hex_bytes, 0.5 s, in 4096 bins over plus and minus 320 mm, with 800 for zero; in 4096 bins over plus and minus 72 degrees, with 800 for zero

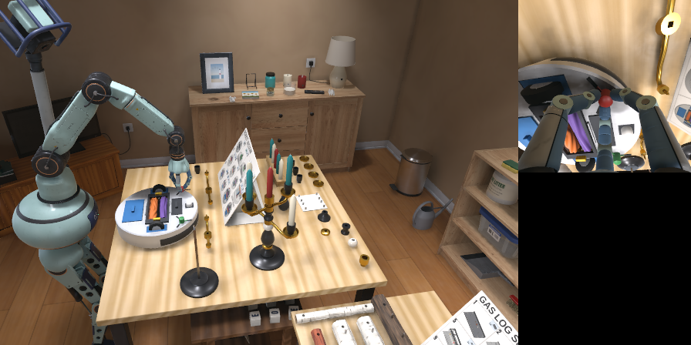R -339 977 1416, -1 100 -3, 88 -1 -48, 17, tips 0 -15 147, 15 9 147, -15 9 148. Base. Camera 1080, 1 53 85, 100 -2 0

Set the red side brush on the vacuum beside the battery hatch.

80180081A800800800D708007CF80C84982581B7B282881C800800800
